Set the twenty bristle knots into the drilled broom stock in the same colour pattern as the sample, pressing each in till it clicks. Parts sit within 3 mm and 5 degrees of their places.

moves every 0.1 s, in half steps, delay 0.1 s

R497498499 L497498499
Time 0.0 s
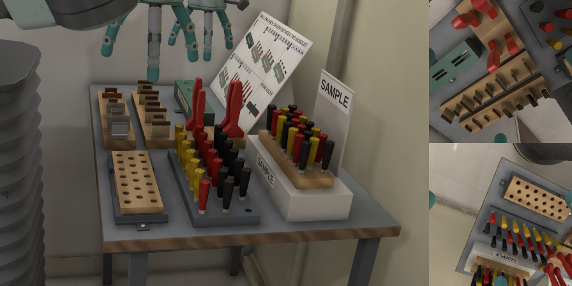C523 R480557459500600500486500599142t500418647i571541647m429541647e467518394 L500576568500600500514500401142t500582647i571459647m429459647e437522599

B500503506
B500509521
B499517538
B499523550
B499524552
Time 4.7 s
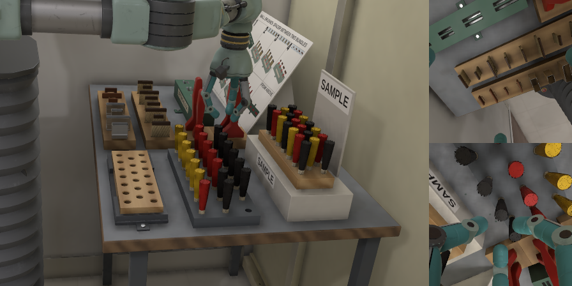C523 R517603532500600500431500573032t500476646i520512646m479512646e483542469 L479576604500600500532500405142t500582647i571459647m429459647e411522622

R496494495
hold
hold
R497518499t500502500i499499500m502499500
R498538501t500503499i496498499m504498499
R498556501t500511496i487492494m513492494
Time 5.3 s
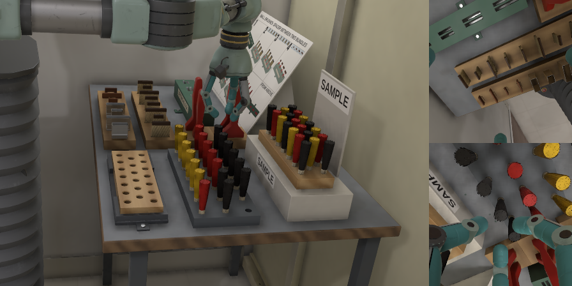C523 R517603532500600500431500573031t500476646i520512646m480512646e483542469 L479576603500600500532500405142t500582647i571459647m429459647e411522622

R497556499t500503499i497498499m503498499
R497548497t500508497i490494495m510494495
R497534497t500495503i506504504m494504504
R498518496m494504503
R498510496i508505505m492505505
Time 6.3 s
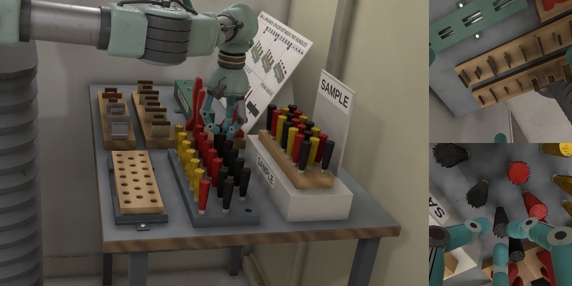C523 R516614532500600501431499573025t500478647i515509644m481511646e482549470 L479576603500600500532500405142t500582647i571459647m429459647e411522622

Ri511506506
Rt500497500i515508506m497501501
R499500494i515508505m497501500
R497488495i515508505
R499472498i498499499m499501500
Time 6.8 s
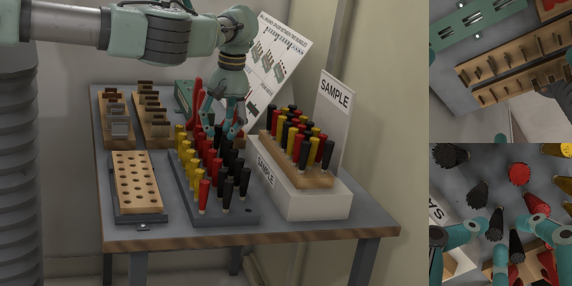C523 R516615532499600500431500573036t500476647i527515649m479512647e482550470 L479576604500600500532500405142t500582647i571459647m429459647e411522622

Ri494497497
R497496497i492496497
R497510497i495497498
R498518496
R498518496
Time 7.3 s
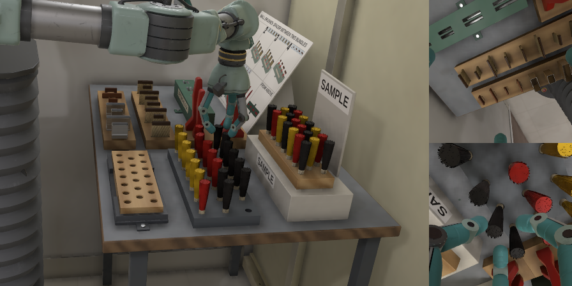C523 R517613532500600500431500573035t500475647i523513647m478513647e482548470 L479576604500600500532500405142t500582647i571459647m429459647e411522622

hold
R497504497
hold
hold
hold
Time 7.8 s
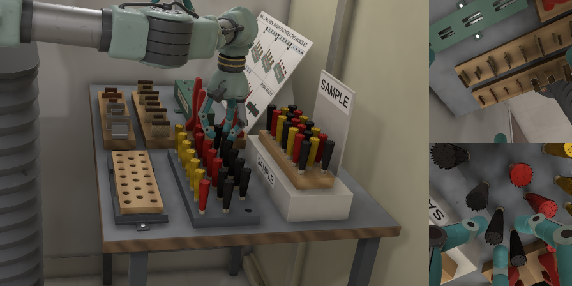C523 R516615532500600500431500573034t500475647i522513647m478513647e482550470 L479576604500600500532500405142t500582647i571459647m429459647e411522622

R505498497t500505500i496498500m504498500
R512498497t500506500
Ri495497500m505497500
R505496497t500503499i496498499m504498499
R498496496t500510496i488493495m512493495
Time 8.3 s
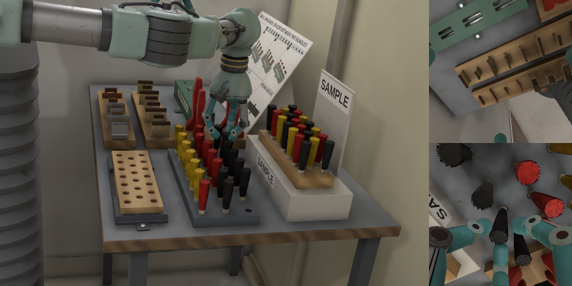C523 R518615532500600500431500573023t500481647i517510647m483510647e482550471 L479576604500600500532500405142t500582647i571459647m429459647e411522622

R494496496t500501500i498499500m501499500
R489498496t500498501
R488498497i502501501
R488498497
hold
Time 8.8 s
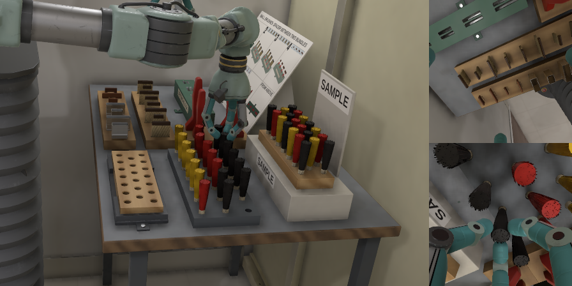C523 R517615532500600500431500573021t500482647i516509647m484509646e482550470 L479576604500600500532500405142t500582647i571459647m429459647e411522622

hold
hold
Rt500504500i496498500m503498500
Rt500505498i495497498m505497498
Rt500515493i482490490m518490490
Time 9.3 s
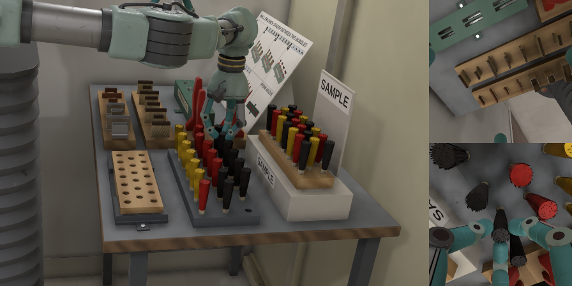C523 R517615532500600500431500573017t500484647i515509647m486508647e482550470 L479576604500600500532500405142t500582647i571459647m429459647e411522622

Rt500522487i473484480m527485480
R498494496m526485481
R498476496
R498452496t500521488i473485481m526485481
R497424497t500522487i472484479m527484480
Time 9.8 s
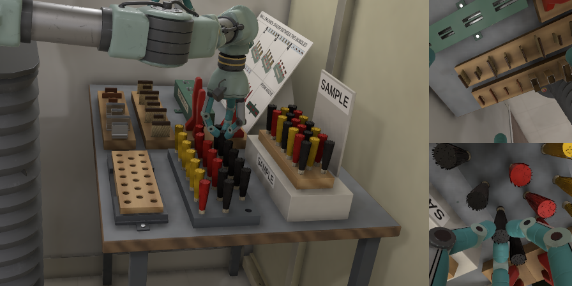C523 R517613532500600500431500573014t500486645i513508645m488507645e482548469 L479576604500600500532500405142t500582647i571459647m429459647e411522622

R497402497
R492386497
R482380495
R455402488e503448483
R424434483e507472462
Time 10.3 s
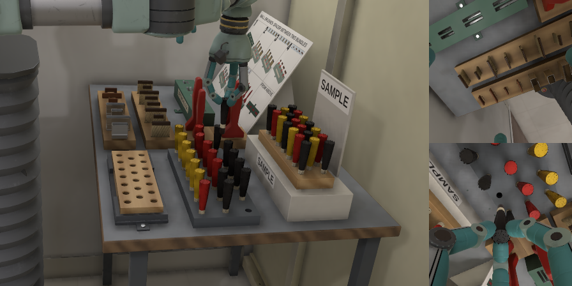C523 R514591532500600501431500573013t500486645i513507645m488507645e483534467 L479576604500600500532500405142t500582647i571459647m429459647e411522622

R397474477e510502451
R383502475
R376520474
R373526473
R373528473
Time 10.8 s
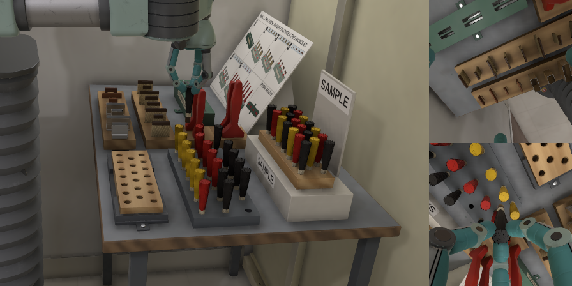C523 R493589527501600501431500573013t500486645i513507645m488507645e484535458 L479576603500600500532500405142t500582647i571459647m429459647e411522622

R376530474
R376536476
R383544475
R400552478
R422556483
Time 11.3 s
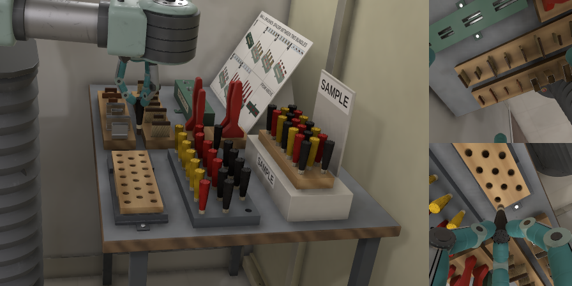C523 R467598522501600500431500573013t500486645i513507645m488507645e485543455 L479576604500600500532500405142t500582647i571459647m429459647e411522622

R453552489
R477542493
R491526495
hold
hold
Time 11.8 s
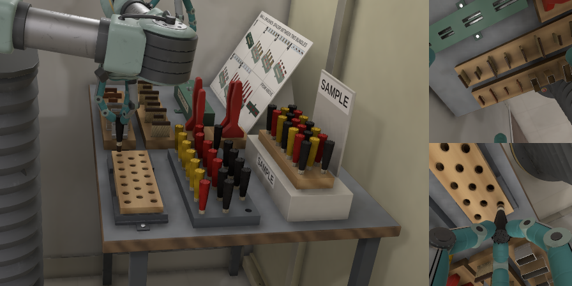C523 R459607521500600500431500573013t500486645i513507645m488507645e484552456 L479576604500600500532500405142t500582647i571459647m429459647e411522622

hold
R499498498
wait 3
R500498500
Rt500521487i472485479m526484480
hold
hold
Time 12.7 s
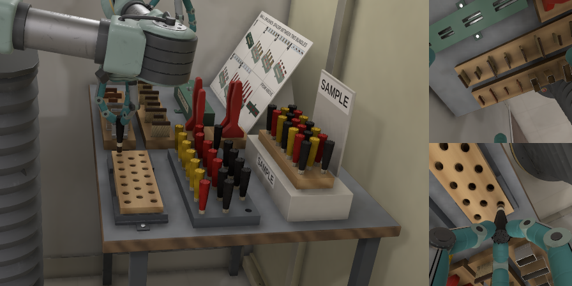C523 R460607521500600500431500573013t500486645i513508645m488507645e484553456 L479576604500600500532500405142t500582647i571459647m429459647e411522622

R498502496t500522487i471484478m527483479
R498508496
R498516496m528483478
R498522496
R498524496
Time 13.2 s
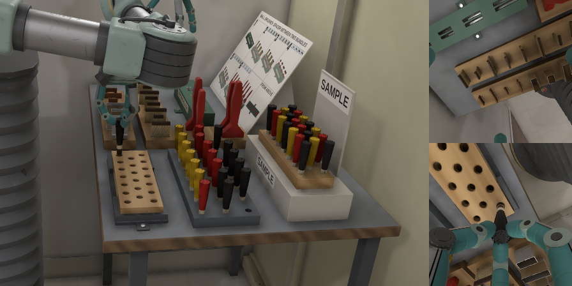C523 R460610521500600500431500573013t500486645i513508645m488507645e484554455 L479576604500600500532500405142t500582647i571459647m429459647e411522622

R498526496m527483479
R499524498
R499520498
hold
R498516496t500523486i471484478m528483478
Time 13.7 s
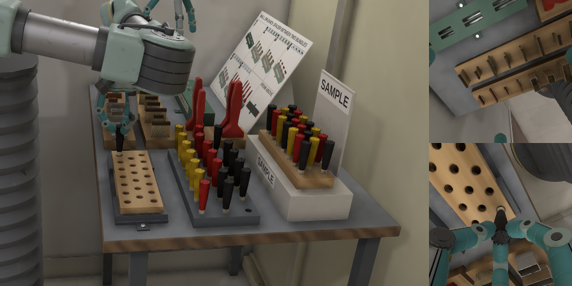C523 R460613521500600501431500573013t500486645i513508645m488507645e484557455 L479576603500600500532500405142t500582647i571459647m429459647e411522622

Ri470484477m529483477
Rt500524485i470483477
Ri470482476m530483476
hold
R497510497t500513493i483490490m517490490
R497502497t500500501i499500500m500499500
R497498497t500499500i501501500m499501500
R499496498t500498500i502501500m498501500
R499484498t500498499
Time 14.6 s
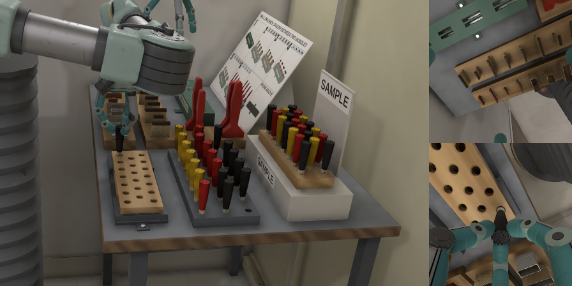C523 R460613521500600500431500573017t500484646i515509645m486508645e484557455 L479576604500600500532500405142t500582647i571459647m429459647e411522622

R499462498
R516444506
R547440520
R580450534t500498501i501501501m498501501
R605462546t500497501i502501501m497502501
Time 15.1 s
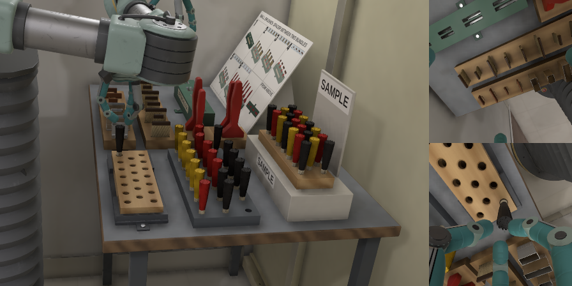C523 R464605523500600500431500573019t500482645i516509645m485509645e484549456 L479576603500600500532500405142t500582647i571459647m429459647e411522622

R618474551
R624484553t500498501
R623498551
R622516549i501501500
R603538542m499500500
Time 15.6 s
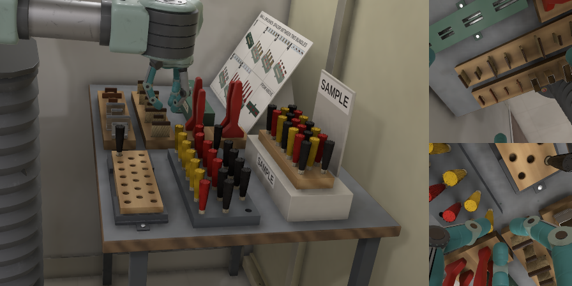C523 R487601533499600500431499573025t500479646i517510646m482510646e484544463 L479576604500600500532500405142t500582647i571459647m429459647e411522622

R575560529
R542568516
R520560506
R504542500
R499522498
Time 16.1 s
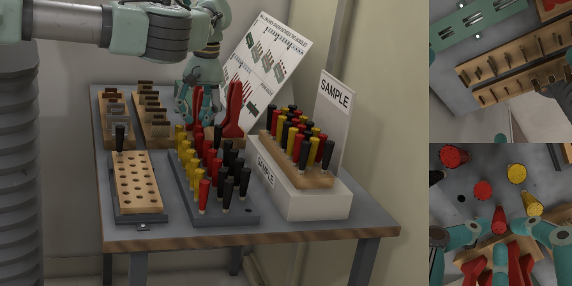C523 R503613540500600500431500573026t500479647i518511646m481510646e481550473 L479576604500600500532500405142t500582647i571459647m429459647e411522622

hold
hold
hold
Rt500504500i497498500m503499500
Rt500505500m504498500
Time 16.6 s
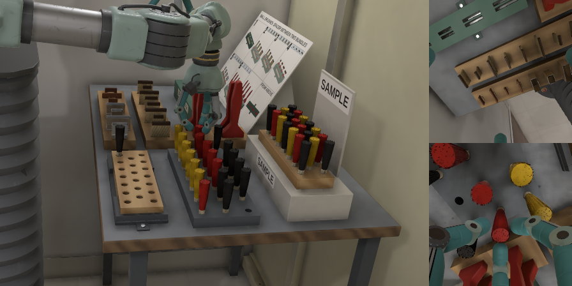C523 R503616540500600500431500573026t500479647i518511646m481510646e481551473 L479576604500600500532500405142t500582647i571459647m429459647e411522622

Rt500505500i496498500
Rt500504500i496498500m504498500
Rt500505498i494497498m505497498
Rt500513493i484490490m516491490
R498494496t500519488i476486483m524486483
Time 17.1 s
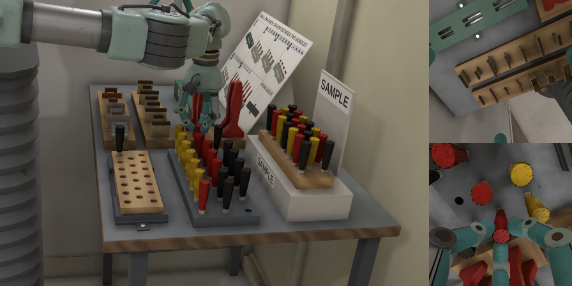C523 R503616540500600500431500573017t500485647i515509647m485508646e481551473 L479576604500600500532500405142t500582647i571459647m429459647e411522622

R498476496t500516491i480487486m520489487
R497452497t500515492i481488487m519490488
R497422499i480488487
R497402497m520489488
R494384496
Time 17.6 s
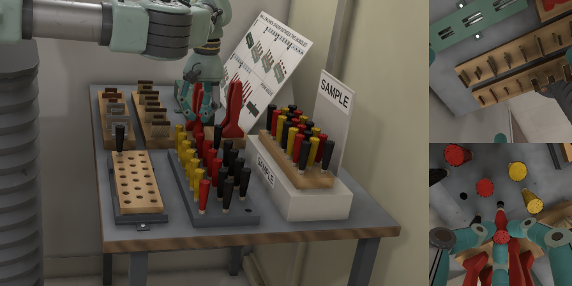C523 R503605540500600501431500573014t500486645i514508646m486508645e482544472 L479576604500600500532500405142t500582647i571459647m429459647e411522622

R483380492
R455408479e504452480
R427448461e510484456
R409494441t500516491i479487485m521489486
R405520427t500518490i476485483m524487484
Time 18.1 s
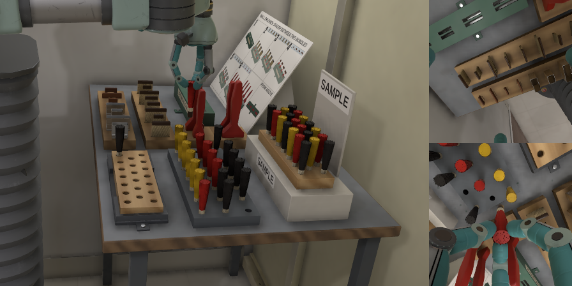C523 R495589537501600501431500572014t500486645i514508646m487507645e483535468 L479576604500600500532500405142t500582647i571459647m429459647e411522622

R403538419t500521488i473484480m526486481
R405542418t500522487i472483479m528485480
R403546419
R404548426i472484479
R410548438t500521487m527486480
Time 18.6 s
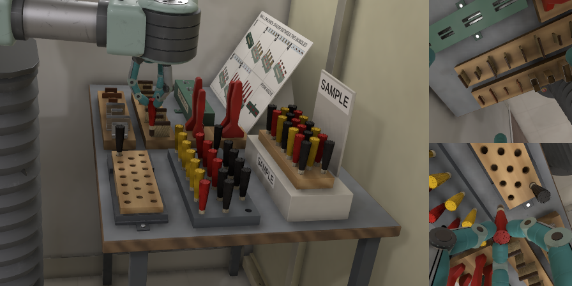C523 R475597520501600501431500573014t500486645i514508645m487507645e485542452 L479576603500600500532500405142t500582647i571459647m429459647e411522622

R422546455t500519489i475485482m524488483
R445542472t500516491i478487485m522489486
R469536486t500514493i480488487m519491489
R486524493m519490488
Rt500515492
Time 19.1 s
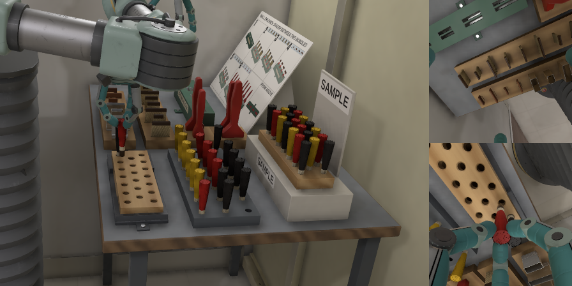C523 R462607513500600500431500573014t500486646i514508646m487507645e485552447 L479576604500600500532500405142t500582647i571459647m429459647e411522622

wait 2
Rt500515492i480489487m519491489
hold
R499500498
R499504498
R499510498
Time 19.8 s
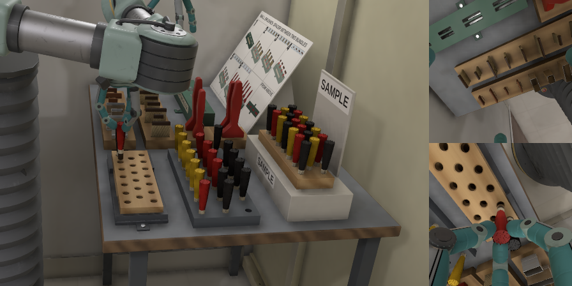C523 R462608513500600500431500573014t500486646i514508646m487507645e485553447 L479576603500600500532500405142t500582647i571459647m429459647e411522622

R499516498
R499522498
R497526497t500514493m519492489
R497526497
R499522498i481489488
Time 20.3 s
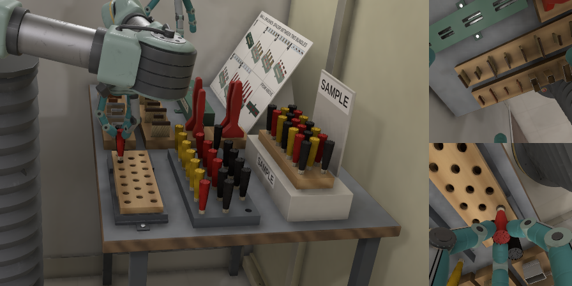C523 R462613513500600500431500573014t500486646i514508645m487508645e484556446 L479576603500600500532500405142t500582647i571459647m429459647e411522622

R499516498
Rt500516491i478487485m521490487
Rt500519489i474486482m524488484
Rt500522487i471484479m528486480
Rt500523486i470483477m529485479
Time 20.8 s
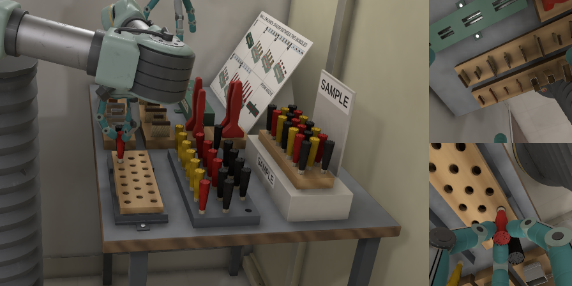C523 R462613513500600501431500573013t500487645i514508645m487507645e484557446 L479576603500600500532500405142t500582647i571459647m429459647e411522622

Ri469483476m529485478
Rt500518490i476486484m523488485
R497506497t500506497i491495496m509496496
R497500497t500499500i501500500m499500500
R497496497t500498500i501501500m498501500
R497492499t500498500i502501500m498501500
R497476499i501501500m499501500
R501456502
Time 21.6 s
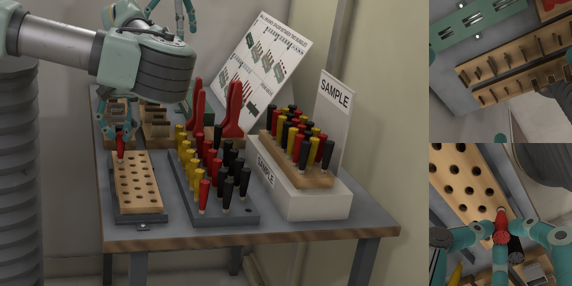C523 R462613513500600500431500573020t500483646i516509645m485508645e484556446 L479576603500600500532500405142t500582647i571459647m429459647e411522622

R515442513
R536442530t500498500
R560458549t500497501i501501501m499501501
R578478563t500497501m498501501
R586492571t500498501m498502501
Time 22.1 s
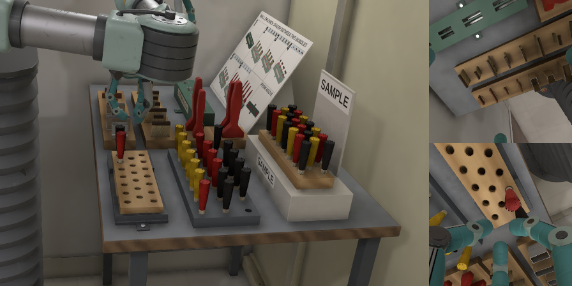C523 R470603520500600500431500572023t500481646i517510646m484509646e485548452 L479576603500600500532500405142t500582647i571459647m429459647e411522622

R588498572i501501501m498501501
R588508572t500499500
R582522568t500499500
R563544550
R542558533
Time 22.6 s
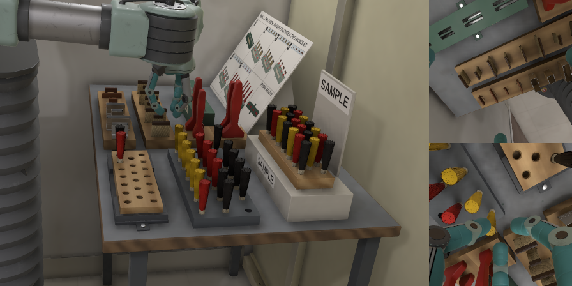C523 R487605534499600500431500573026t500479646i518511647m482510646e484546462 L479576604500600500532500405142t500582647i571459647m429459647e411522622

R520556515
R508544503
R499526498
hold
hold
